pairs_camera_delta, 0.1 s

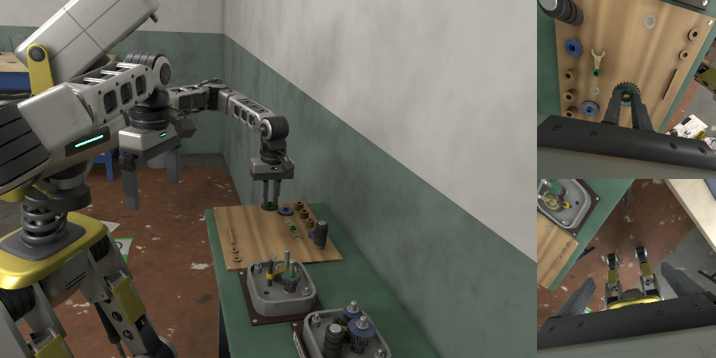R -207 18 761, -5 91 40, -37 36 -86, 110. L 5 60 1164, -5 92 40, -97 5 -23, 18. Base. Camera 621, 5 -91 -40

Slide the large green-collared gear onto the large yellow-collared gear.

R: position x=+0 y=+0 z=+0 | L: position x=+11 y=+6 z=-66 rotation rx=+0.1 ry=-0.1 rz=+0.1 grip=-17
